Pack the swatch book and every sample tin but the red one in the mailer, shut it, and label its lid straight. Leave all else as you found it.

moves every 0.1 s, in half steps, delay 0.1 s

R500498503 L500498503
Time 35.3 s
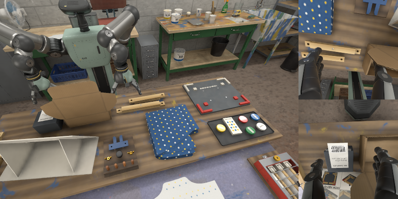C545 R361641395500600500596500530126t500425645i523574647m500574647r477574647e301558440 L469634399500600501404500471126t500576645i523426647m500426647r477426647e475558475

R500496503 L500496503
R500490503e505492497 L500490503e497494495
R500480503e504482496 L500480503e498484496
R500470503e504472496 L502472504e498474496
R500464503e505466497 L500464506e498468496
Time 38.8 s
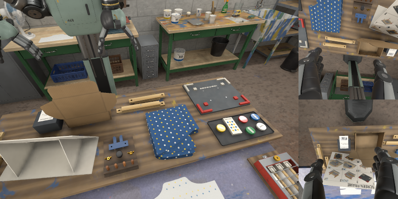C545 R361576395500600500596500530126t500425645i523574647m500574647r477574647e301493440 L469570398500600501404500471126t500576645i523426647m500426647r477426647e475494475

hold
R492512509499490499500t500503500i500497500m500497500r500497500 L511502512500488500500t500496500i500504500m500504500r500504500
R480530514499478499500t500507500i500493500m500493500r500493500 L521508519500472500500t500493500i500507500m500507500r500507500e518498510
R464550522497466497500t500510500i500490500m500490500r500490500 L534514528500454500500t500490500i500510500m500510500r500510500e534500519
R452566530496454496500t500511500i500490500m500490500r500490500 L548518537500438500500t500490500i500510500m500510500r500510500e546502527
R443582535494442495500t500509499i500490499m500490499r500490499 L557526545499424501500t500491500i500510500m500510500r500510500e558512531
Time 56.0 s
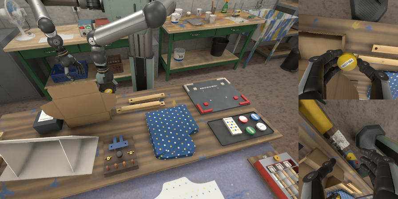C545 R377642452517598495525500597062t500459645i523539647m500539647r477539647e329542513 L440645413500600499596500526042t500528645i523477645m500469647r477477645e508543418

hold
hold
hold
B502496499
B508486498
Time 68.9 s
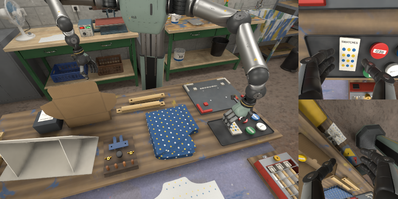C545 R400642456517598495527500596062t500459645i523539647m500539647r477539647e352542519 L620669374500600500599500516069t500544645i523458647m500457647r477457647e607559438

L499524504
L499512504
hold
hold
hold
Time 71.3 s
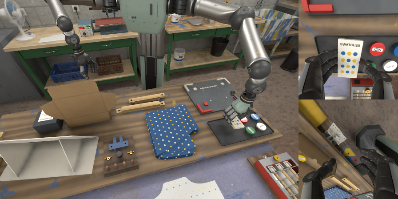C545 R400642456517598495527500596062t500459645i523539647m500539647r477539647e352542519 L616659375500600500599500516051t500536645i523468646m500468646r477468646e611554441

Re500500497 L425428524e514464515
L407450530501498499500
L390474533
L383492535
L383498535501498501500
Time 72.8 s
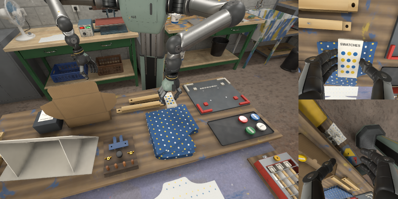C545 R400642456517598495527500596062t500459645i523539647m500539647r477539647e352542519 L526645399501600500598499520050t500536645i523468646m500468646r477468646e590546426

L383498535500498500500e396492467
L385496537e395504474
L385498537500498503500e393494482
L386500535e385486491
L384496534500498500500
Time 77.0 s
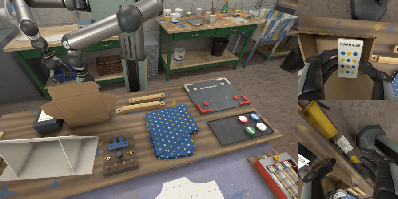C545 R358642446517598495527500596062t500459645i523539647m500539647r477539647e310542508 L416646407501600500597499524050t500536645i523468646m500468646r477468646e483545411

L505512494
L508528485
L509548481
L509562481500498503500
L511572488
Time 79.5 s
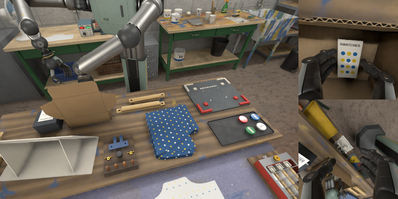C545 R358642446517598495527500596062t500459645i523539647m500539647r477539647e311542508 L418675402500600500597500525064t500542645i523461646m500460646r477460646e480563413

Li500495500
Lt500501500i500499500m500499500r500499500
Lt500495500i500503500m500503500r500503500
L503498503t500489499i500506500m500506500r500506500
L503482503t500484499i500509500m500508500r500508500
L504460501t500486499i500508500m500508500r500508500
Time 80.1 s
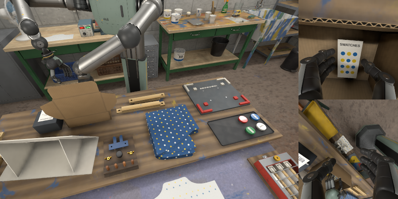C545 R358642446517598495527500596062t500459645i523539647m500539647r477539647e310542508 L418675402500600500597500525066t500542645i523459646m500459646r477459646e480563413

L504432501t500505501i500498501m500498501r500498501
L507412504
L522408509m500495500r500495500e529440488
L545420516i500498500
L571452523
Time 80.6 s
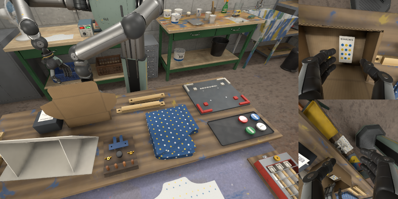C545 R358642446517598495527500596062t500459645i523539647m500539647r477539647e310542508 L421655403500600500597501525063t500540645i523460647m500460647r477460647e486551410

L595482528
L602496529500502500500
L604498531500506500500e586490496
L604500528501508499500
L605500521501508499500
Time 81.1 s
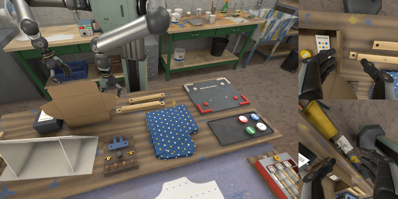C545 R359642446517598495527500596062t500459645i523539647m500539647r477539647e311542508 L444650410499600499597501523065t500542645i523460647m500460646r477460646e510545407

L612500503501508499500
L615500485500508500500e608494523
L617500465500508500500e604488531
L616498451500508500500
R501498501 L613498445500508500500
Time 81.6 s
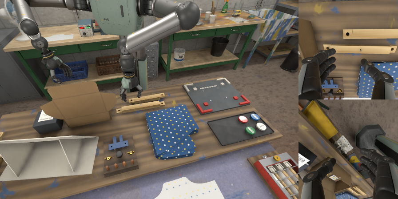C545 R359642446517598495527500596062t500459645i523539647m500539647r477539647e310542508 L478650407499600500599501514065t500542645i523460647m500459646r477460646e540543413

L614500444500508497500
L613500442500508497500e572496542
L611498444500508500500e559496542
L611498444500508500500e555506541
L611498444499508499500e549518538
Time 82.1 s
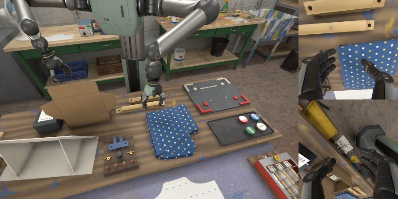C545 R359642446517598495527500596062t500459645i523539647m500539647r477539647e310542508 L509650392499600500600501507065t500542645i523460647m500459646r477460646e563543426

L614498444499508499500e534514531
L613498445499510499500e521504521
L610498445499510499500e515498513
L611498444499508499500
L611500444499508499500
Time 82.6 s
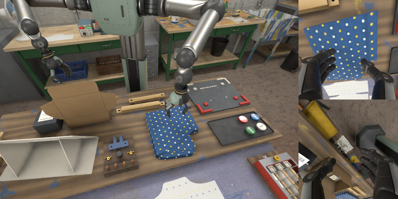C545 R359642446517598495527500596062t500459645i523539647m500539647r477539647e310542508 L537650378499600500600501499065t500542645i523460647m500459646r477460646e572545434

L611500444499508499500
L599496449499508499500
L587496457499508499500
L562498469
L540498482499502499500
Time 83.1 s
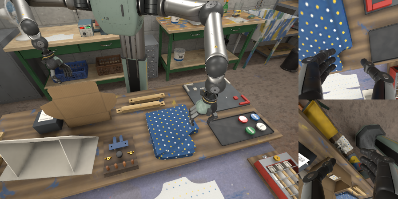C545 R359642446517598495527500596062t500459645i523539647m500539647r477539647e311542508 L568650363499600500600501491065t500542645i523460647m500459646r477460646e569547431

L518496492
hold
hold
hold
hold
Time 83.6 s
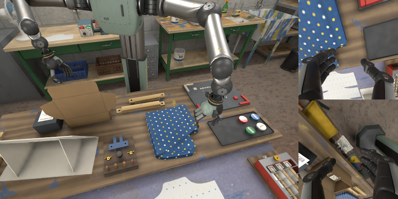C545 R359642446517598495527500596062t500459645i523539647m500539647r477539647e311542508 L572650361500600500600500490065t500542645i523460647m500459646r477460646e567547429

hold
L497498503
L496498504
L496498504
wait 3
B499504500
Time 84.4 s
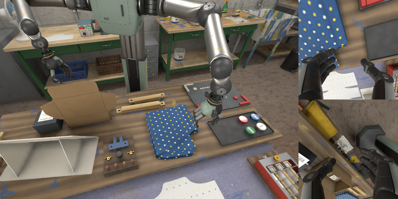C545 R359642446517598495527500596062t500459645i523539647m500539647r477539647e311542508 L571650361500600500600500490065t500542645i523460647m500459646r477460646e568547429

B496513500
B492524500
B488535500
B485544500
B482552500
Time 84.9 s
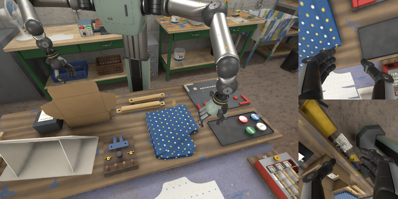C545 R365642446517598495527500596062t500459645i523539647m500539647r477539647e320542508 L577650361500600500600500490065t500542645i523460647m500459646r477460646e578547430

B481557501
B480560501
B481559500
B481558500
B482554500
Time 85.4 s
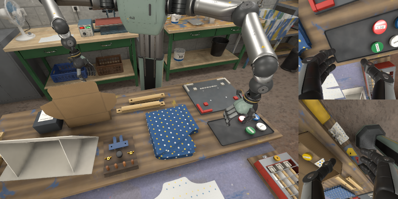C545 R402642448517598495527500596062t500459645i523539647m500539647r477539647e353542510 L614651363500600500600500491065t500542645i523460647m500459646r477460646e611547432

B484547501
B487540501
B490530500
B494518500
B497507500
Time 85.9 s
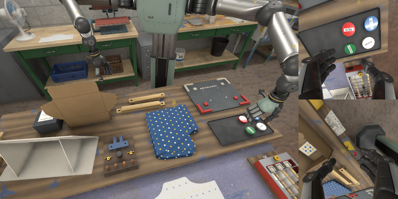C545 R428641449516599495526501596062t500459645i523539647m500539647r477539647e379542511 L641651365499600500600501491065t500542645i523460647m500459646r477460646e636547433

hold
hold
hold
hold
hold
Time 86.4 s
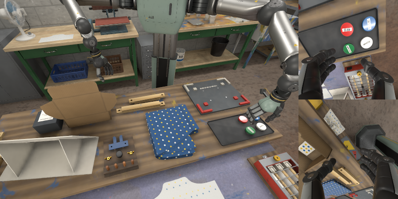C545 R428642449517598495527500596062t500459645i523539647m500539647r477539647e381542511 L641650365500600500600500490065t500542645i523460647m500459646r477460646e638547433

hold
hold
hold
L497510503t500499500i500501500m500501500r500501500
L497526503t500496499i500502499m500502500r500502500e491524492
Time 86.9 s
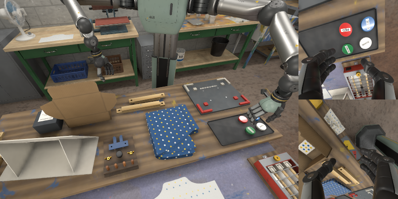C545 R429642449517598495526500596062t500459645i523539647m500539647r477539647e381542511 L642651365500600500600500491065t500542645i523460647m500459646r477460646e638547433

L499544501t500499500i500501500r500501500
L500556500m500501500r500501500
L497558500
L494554500
L496546502
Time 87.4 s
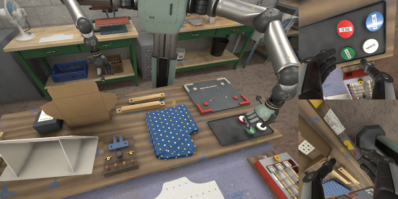C545 R429642449517598495526500596062t500459645i523539647m500539647r477539647e381542511 L642663365500600500600500491062t500541645i523461647m500461646r477461646e635555431

L499538501
L500530503
L500524503
L500512503
hold
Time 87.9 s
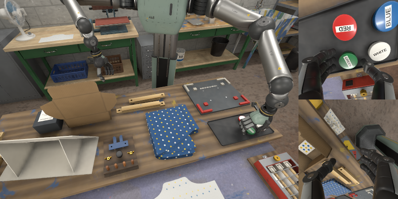C545 R429642449517598495526500596062t500459645i523539647m500539647r477539647e381542511 L641674364500600500600500491062t500541645i523461647m500461646r477461646e631562428

L500498503
hold
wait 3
L503498503
hold
L500498503
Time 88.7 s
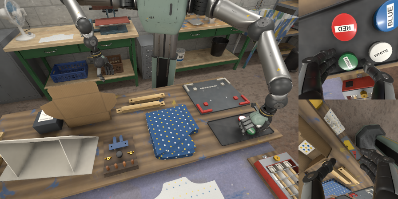C545 R429642449517598495526500596062t500459645i523539647m500539647r477539647e381542511 L641674364500600500600500491062t500541645i523461647m500461646r477461646e630562428

Li500501499
hold
Lt500497500i500503500m500503500r500503500
Lt500493500i500506500m500507500r500507500
Lt500490500i500509500m500510500r500510500
Lt500488500i500511500m500512500r500512500
Lt500488500i500512500m500512500r500512500
Lt500494500i500503500m500503500r500503500
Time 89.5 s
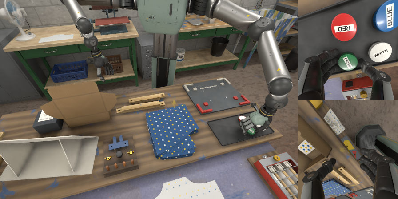C545 R429642449517598495526500596062t500459645i523539647m500539647r477539647e381542511 L641674364500600500600500491049t500535645i523468646m500468647r477468647e631562428

Lt500496499i500498500m500502499
Lt500491497i500499499m500505498r500499499
Lt500488496i500502499m500508498r500502499
Lm500509498
Lt500489497i500505499m500513497r500505499
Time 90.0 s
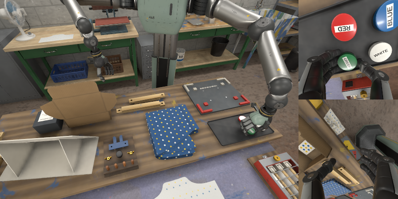C545 R429642449517598495526500596062t500459645i523539647m500539647r477539647e381542511 L641674364500600500600500491043t500529645i523474646m500468647r477474646e631562428

hold
Li500504499m500515497r500504499
Lt500489498i500503500
hold
hold
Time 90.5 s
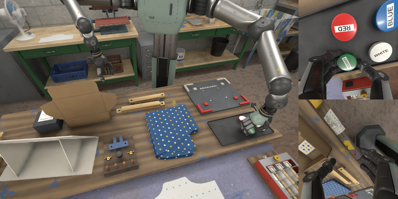C545 R429642449517598495526500596062t500459645i523539647m500539647r477539647e381542511 L641674364500600500600500491042t500528644i523477645m500469647r477478645e631562428

L500488503
L500472503
L493450505
L485430508
L474416511500498500500
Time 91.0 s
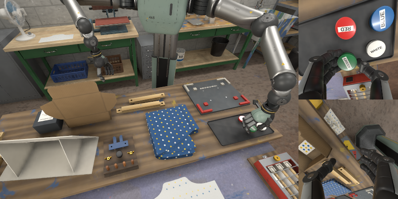C545 R429642449517598495526500596062t500459645i523539647m500539647r477539647e381542511 L641669364500600500600500491042t500528645i523477646m500469647r477478645e633558430

L460406515501496499500
L440414522501496499500
L418432529501494501500e513466512
L400456534501492501500e503474503
L386480538500492500500
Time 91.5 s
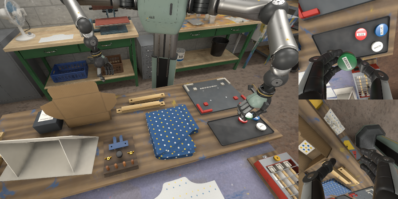C545 R429642449517598495526500596062t500459645i523539647m500539647r477539647e381542511 L624646369500600499600500495042t500528645i523477646m500469647r477478645e641547436

L378494541501494499500
L378498541501494501500
L381500541501492501500
L379500543501492501500e457498464
L378500541501492501500e448496459
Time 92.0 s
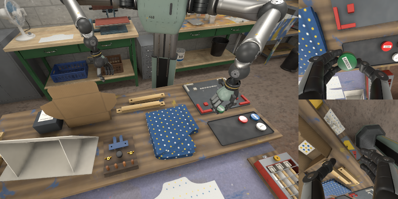C545 R429642449517598495526500596062t500459645i523539647m500539647r477539647e381541511 L591645380501600500600499502042t500528645i523477646m500469647r477478645e637546432

L382498540500492500500e441504458
L381498541500492500500e434504457
L378498541500494503500e425498458
L379500540501494501500e415488457
L381498541501492501500e404490460
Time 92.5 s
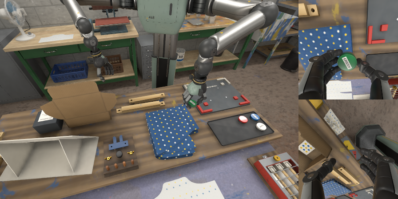C545 R429642449517598495526500596062t500459645i523539647m500539647r477539647e381542511 L557645390500600500600500509042t500528645i523477646m500469647r477478645e620546421

L381498541500492500500e395486465
L379498543500492500500e392484471
L379498543500492503500e387498480
L381498541500492503500e392510487
L383498541500494500500e385504494
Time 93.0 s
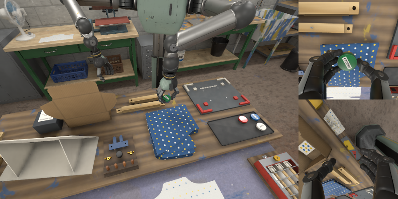C545 R429642449517598495526500596062t500459645i523539647m500539647r477539647e381542511 L523645400501600500599499517042t500528645i523477646m500469647r477478645e592543412

L383500541500494500500e380490503
L390500536499492501500r500501500e385494513
L400498534500494503500e403504516
L424498529501496501500
L447498520500496500500
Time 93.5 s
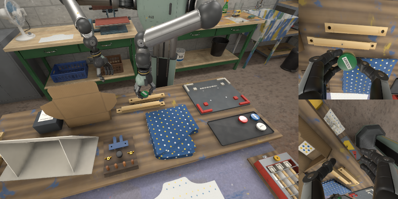C545 R429642449517598495526500596062t500459645i523539647m500539647r477539647e381541511 L492645409501600500597499523042t500528645i523477646m500469647r477477645e561542413

L471498512499498501500
hold
hold
hold
hold
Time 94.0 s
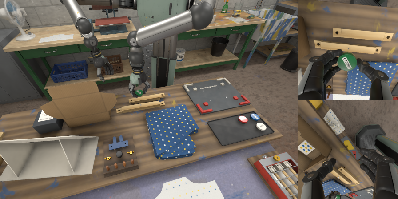C545 R429642449517598495526500596062t500459645i523539647m500539647r477539647e381541511 L487645411501600500597499524042t500528645i523477646m500469647r477477645e554544415

hold
hold
L504498501
hold
hold
hold
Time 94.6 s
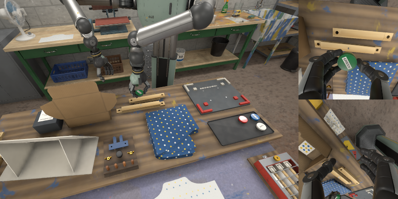C545 R429642449517598495526500596062t500459645i523539647m500539647r477539647e381541511 L487645411501600500597499524042t500528645i523477646m500469647r477477645e554544414

B501498500
B503491500
B507480500
L497500500 B511470500
B513461500
B516454499
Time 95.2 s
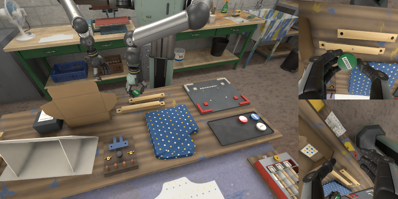C545 R422641449516599495526501596062t500459645i523539647m500539647r477539647e373541510 L480645410500600500597500524042t500528645i523477646m500469647r477477645e546544414

B518448499
B519445499
B519443500
B520444500
B519446499
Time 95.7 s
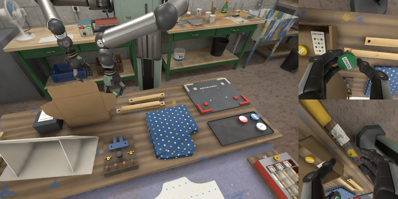C545 R390642447517598495527500596062t500459645i523539647m500539647r477539647e342541509 L448645409501600500597499524042t500528645i523477646m500469647r477477645e515544412

L504498501 B517451499
B515457500
B513464500
B510472500
B506482500
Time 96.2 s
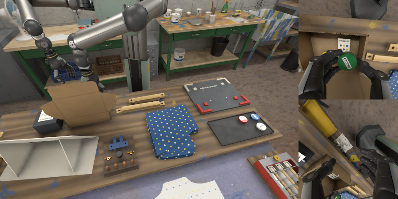C545 R362642445517598495527500596062t500459645i523539647m500539647r477539647e315541507 L420645407501600500597499524042t500528645i523477646m500469647r477477645e488544410

B502492500
hold
hold
hold
hold
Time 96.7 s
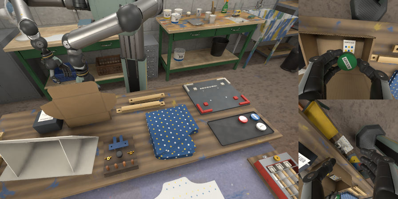C545 R358641445517598495527501596062t500459645i523539647m500539647r477539647e310541507 L416645407500600500597500524042t500528645i523477646m500469647r477477645e483544410

hold
hold
hold
Lt500489497i500503499
hold
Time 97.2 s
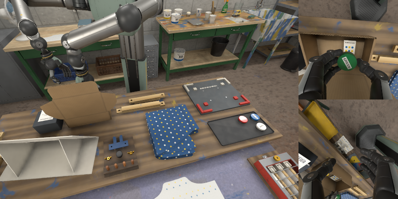C545 R357642445517598495527500596062t500459645i523539647m500539647r477539647e310541507 L415645407501600500597499524042t500528645i523477646m500469647r477477645e483544410

Re501508499 L501498501
L487504499
L471512496
L454518491
L443526489
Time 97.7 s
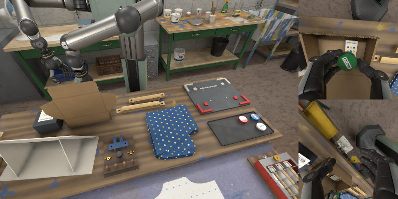C545 R358642445517598495527500596062t500459645i523539647m500539647r477539647e310542507 L412647406500600500597500524042t500528645i523477645m500469647r477477645e480546411

L440534489499498501500
L446544489
L468560493
L487572497
L499574499
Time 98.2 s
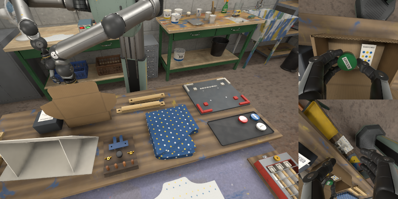C545 R358642445517598495527500596062t500459645i523539647m500539647r477539647e310542507 L398658403501600500597499525042t500528645i523477645m500469647r477477645e463555419

L503564500
L503546503
L503528503
L503514503
hold
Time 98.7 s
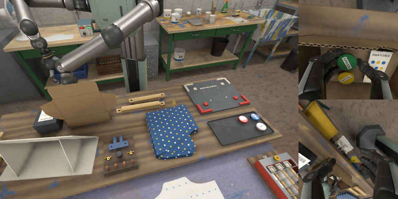C545 R358642445517598495527500596062t500459645i523539647m500539647r477539647e310542507 L397674402500600500597500524042t500528645i523477645m500469647r477477645e459566423

hold
Lt500491498i500502499m500512498r500501500
Lt500497499i500501500m500505499
Lt500501500i500499500m500499500r500499500
hold
Lt500501500i500499500m500499500r500498500
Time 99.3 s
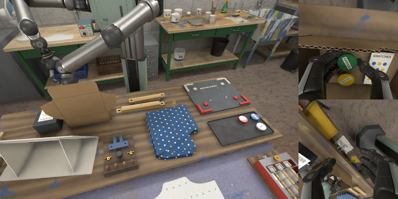C545 R358642445517598495527500596062t500459645i523539647m500539647r477539647e310542507 L397675402500600500597500525044t500529645i523477645m500468647r477477646e459566423

Li500499500m500499500
Lt500503500i500497500m500498500r500497500
Lt500507500i500491500m500493500r500492500
Lt500512500i500487501m500489500r500488501
Li500488501m500487500r500488501
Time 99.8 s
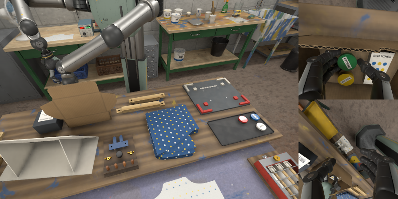C545 R358642445517598495527500596062t500459645i523539647m500539647r477539647e310542507 L397675402500600500597500525052t500533645i523471646m500464647r477471646e459566423

Lt500506500m500489500
Lm500493499
Lm500500499
Li500499500m500505500
L503496503m500506500
